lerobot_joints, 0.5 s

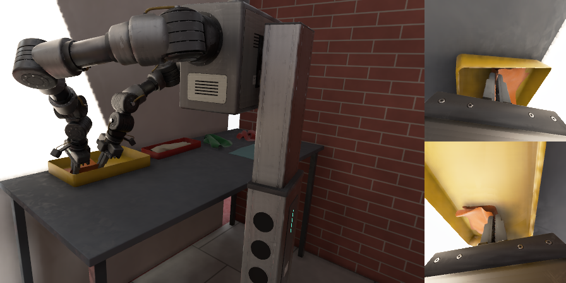R joints 77 -8 -120 67 -44 -25 83, 591 65 37, 45 15 -88, -89 18 -42, 4. L joints 80 24 -120 85 -35 -22 44, 611 168 36, 40 -16 -90, 89 -18 42, 4. Torso joints 804. Base. Camera -341 856 448, 46 -85 -25, -88 -48 4
{"right_j1.pos": 77.1, "right_j2.pos": -8.5, "right_j3.pos": -119.7, "right_j4.pos": 66.7, "right_j5.pos": -44.3, "right_j6.pos": -25.2, "right_j7.pos": 83.0, "right_grip.pos": 3, "left_j1.pos": 79.6, "left_j2.pos": 23.8, "left_j3.pos": -119.8, "left_j4.pos": 84.9, "left_j5.pos": -34.7, "left_j6.pos": -22.2, "left_j7.pos": 44.2, "left_grip.pos": 4, "t1.pos": 804.1, "forward.pos": 0.0, "left.pos": 0.0, "turn_left.pos": 0.0}

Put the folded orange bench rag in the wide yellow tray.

{"right_j1.pos": 76.4, "right_j2.pos": -8.8, "right_j3.pos": -120.6, "right_j4.pos": 67.2, "right_j5.pos": -43.7, "right_j6.pos": -26.1, "right_j7.pos": 83.6, "right_grip.pos": 0, "left_j1.pos": 78.7, "left_j2.pos": 24.1, "left_j3.pos": -120.2, "left_j4.pos": 85.5, "left_j5.pos": -33.8, "left_j6.pos": -23.3, "left_j7.pos": 43.9, "left_grip.pos": 6, "t1.pos": 804.1, "forward.pos": 0.0, "left.pos": 0.0, "turn_left.pos": 0.0}
